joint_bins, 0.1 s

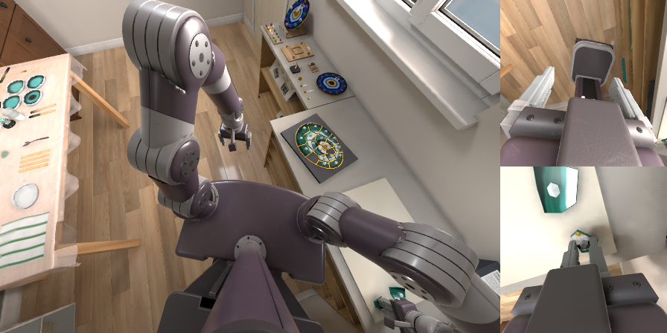R joints 124 42 48 60 0 30 -51, -179 -545 800, 1 1 -100, -96 -29 -1, 21. L joints -13 15 16 130 0 19 13, 325 126 965, 0 0 -100, 0 -100 0, 94. Torso joints 737. Base. Camera -6 8 1587, 36 6 -93, 17 -99 0

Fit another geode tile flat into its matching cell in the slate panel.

128 129 128 128 128 128 128 57 128 128 128 128 128 128 128 255 128 128 128 128
